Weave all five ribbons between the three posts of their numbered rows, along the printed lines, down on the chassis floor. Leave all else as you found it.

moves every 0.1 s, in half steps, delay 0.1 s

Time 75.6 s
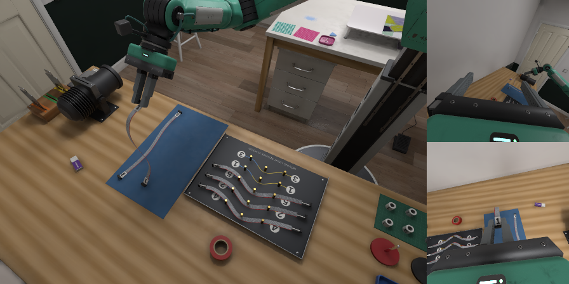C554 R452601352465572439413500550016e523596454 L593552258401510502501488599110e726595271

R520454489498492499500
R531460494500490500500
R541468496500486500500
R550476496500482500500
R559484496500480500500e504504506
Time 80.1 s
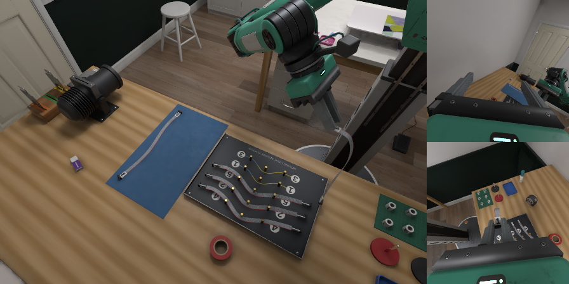C554 R561594329553572455436500423016e524605431 L593552258400510502501488599110e726595271

hold
hold
R501506503498498499500
R500514504497498497500
R495522506496496494500e515516511
R489528510495492496500
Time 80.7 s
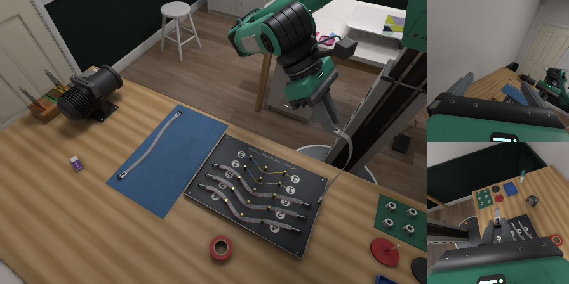C554 R561596329555570455437500423016e526607433 L593552258400510502501488599110e726595271

R481532518497492497500
R473532527497494497500
R459526538499496497500
R447518549500498500500
R440514556e500480553
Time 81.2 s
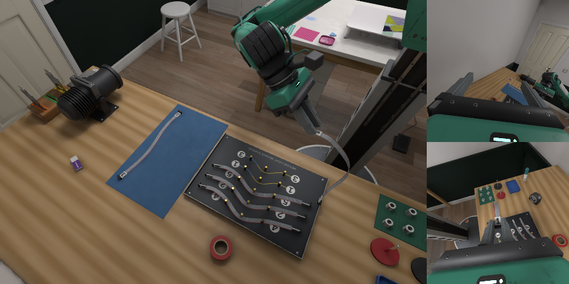C554 R552604336560567457441500419016e528605445 L593552258400510503501488599110e726595271

R438516555501502503500e503482552
R442524551e507484549
R449532545502502501500e510490542
R453542540501504498500
R458548536
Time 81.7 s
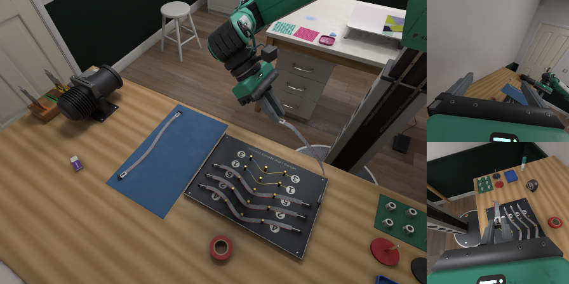C554 R536611349558568456440500420016e530602459 L593552258401510502501488599110e726595271

R461552533501498503500
R460554530502496505500
R457554527506496507500
R455552526507494508500
R460544521505494509500
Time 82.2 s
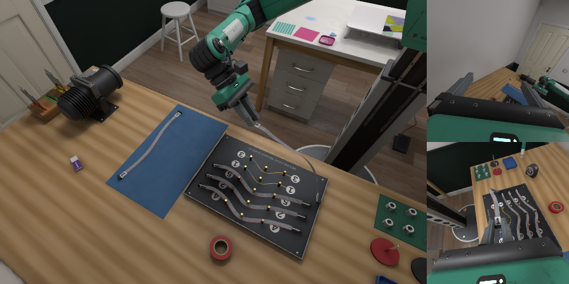C554 R524626357557571458441500419016e531601463 L593552258401510502501488599110e726595271

R467540516506496507500
R473532507503500503500
R476522496501504503500
R478514481499506502500
R477508468498506499500e496518461
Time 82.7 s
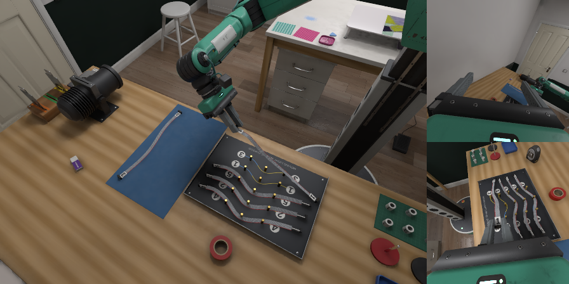C554 R514636358555574461442500419016e530602460 L593552258401510502501488599110e726595271

R476502452500506500500e490520443
R474500440502506501500
R472500435
R473504438
R479512449499500502500
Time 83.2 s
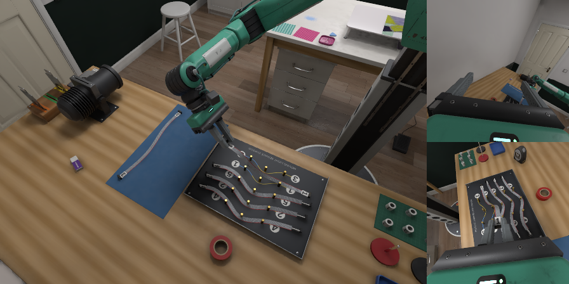C554 R507637345554574459439501421016e527605446 L593552258401510502501488599110e726595271

R484522467499498502500
R492532490497496501500
R500540511498494499500
R508544530497494497500
R513542543495496496500
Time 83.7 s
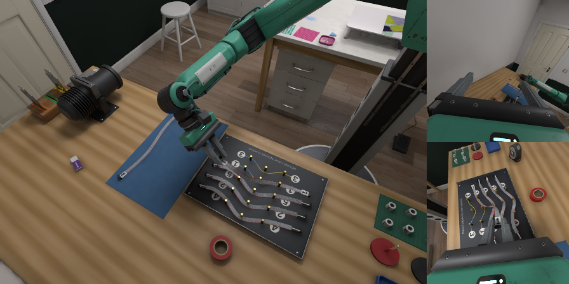C554 R504646339556573460442500419016e527607438 L593552258401510502501488599110e726595271

R518532552495498496500e521514536
R523522556496500494500
R527516558496502494500
R527512556496504494500
R525514551497506497500
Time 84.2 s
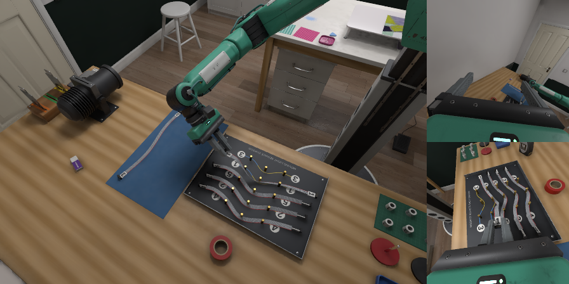C554 R508653352559569458442500419016e532609449 L593552258401510502501488599110e726595271

R524518544500506500500
R518526534504506502500
R513534525505506504500
R508540517504506506500e517512510
R502540510504506506500e517514501
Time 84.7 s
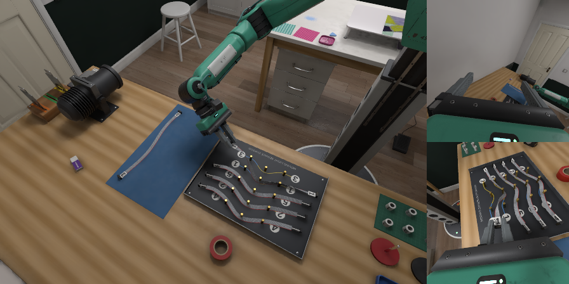C554 R513661363556570455437500422016e539609462 L593552258401510502501488599110e726595271

R499540508505508504500
R497536507503508503500
R494530504500506500500
R488524501
R486512498500498500500
